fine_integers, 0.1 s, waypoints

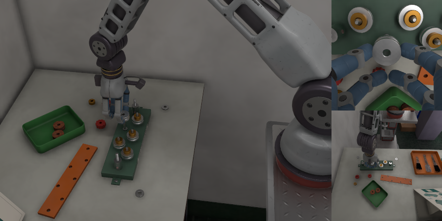R 748 -208 83, -1 0 -100, 2 100 0, 29, tips 18 -22 147, 18 23 147, -18 10 142, -18 -7 143. Base. Camera 441 735 972, 13 -73 -67, -99 -16 -2
74824,-20793,8280,-304,-31336,-69,2926,1828,-2222,14692,1842,2303,14678,-1842,952,14237,-1842,-719,14253,0,0,0

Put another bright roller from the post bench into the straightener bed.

74710,-20811,7770,-425,-31294,-109,1483,1819,-1192,14288,1642,803,14178,-1842,927,14182,-1842,-653,14213,39,0,0
